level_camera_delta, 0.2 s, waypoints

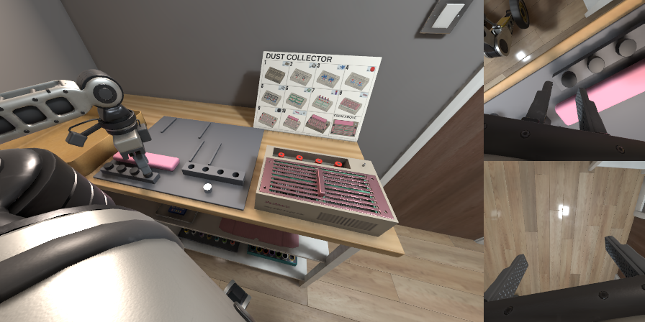R 598 133 -89, 0 100 0, -4 0 100, 110. L -274 330 327, 0 100 0, -52 0 85, 34. Base. Head 37 44. Camera 1224, 0 69 72, 100 0 0

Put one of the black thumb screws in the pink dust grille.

R500500500 L493514501500500501500
